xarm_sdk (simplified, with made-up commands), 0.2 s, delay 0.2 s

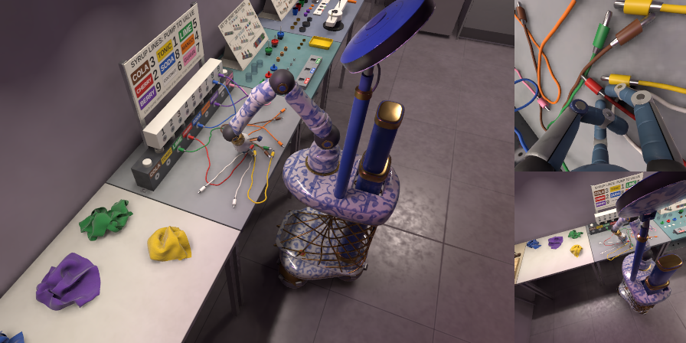R 424 22 870, -7 -54 -84, 10 83 -55, 26, tips 0 28 102, 15 8 147, -15 9 146. Base. Camera -143 1226 2169, 27 -62 -74, -92 -39 -1
arm.set_servo_cartesian([424.3, 21.6, 870.4, -146.7, -0.3, 173.2])
arm.set_gripper_position(154)
arm.move_thumb(0.0, 28.2, 102.2)
arm.move_index(14.5, 8.4, 146.7)
arm.move_middle(-14.9, 9.1, 146.2)
base.move(0.0, 0.0, 0.0)

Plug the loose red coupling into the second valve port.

arm.set_servo_cartesian([417.9, 20.2, 867.4, -146.7, -0.2, 173.2])
arm.set_gripper_position(157)
arm.move_thumb(0.0, 28.1, 101.5)
arm.move_index(14.7, 8.7, 146.9)
arm.move_middle(-15.4, 9.4, 146.3)
base.move(-0.1, 0.0, 0.0)
